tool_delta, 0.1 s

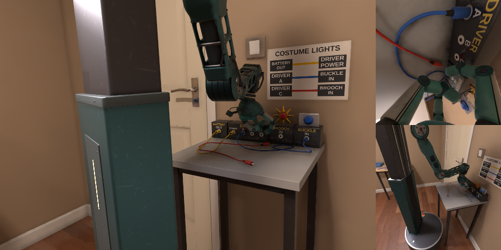R 276 225 966, 44 88 18, 82 -48 32, 36, tips 0 29 106, 21 12 137, -21 12 137. Base. Camera 273, -1 18 98, 100 5 0

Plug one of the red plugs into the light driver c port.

R500490521504501497499t500500500i500501500m500500500
